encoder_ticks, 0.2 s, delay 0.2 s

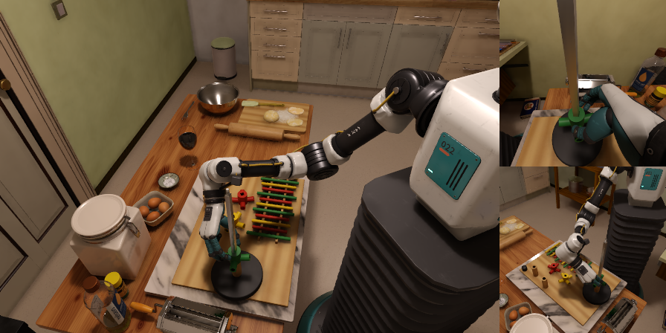R joints 19 25 87 71 -89 -19, 460 -222 912, -33 47 -82, 81 59 1, 39, tips 15 19 125, 24 73 126, 6 73 126, -10 43 56, -22 42 51. Torso joints 432. Base. Camera 573 282 1712, -24 -69 -69, -93 36 -3
2267,2328,3034,2859,1034,1831,39,15,19,125,24,73,126,6,73,126,-10,43,56,-22,42,51,432,0,0,2048

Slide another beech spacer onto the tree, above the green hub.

2296,2401,2981,2906,1078,1852,51,15,14,125,24,80,126,6,80,125,-10,41,64,-22,40,57,432,0,0,2048
